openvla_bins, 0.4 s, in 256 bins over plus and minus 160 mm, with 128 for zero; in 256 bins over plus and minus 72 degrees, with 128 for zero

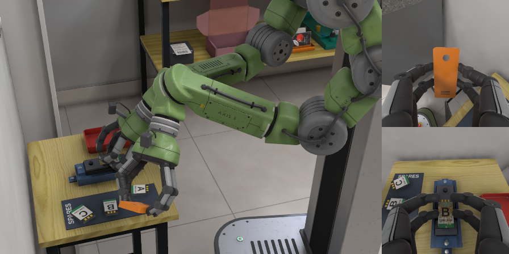R -217 78 1384, -68 70 23, -30 -54 78, 16, tips 18 -16 131, 18 16 130, -18 21 133, -18 -20 133. L -100 156 1105, -28 95 -13, -92 -23 31, 40, tips 18 28 146, 18 -27 146, -18 -27 146, -18 28 146. Base. Camera 1552, 1 -82 -57

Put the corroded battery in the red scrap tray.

128 124 125 128 128 128 32 128 128 128 128 128 128 128 125 126 128 130 127 128 128 128 128 128 128 50 128 128 128 128 128 128 128 128 128 128 128 128 128 128 128
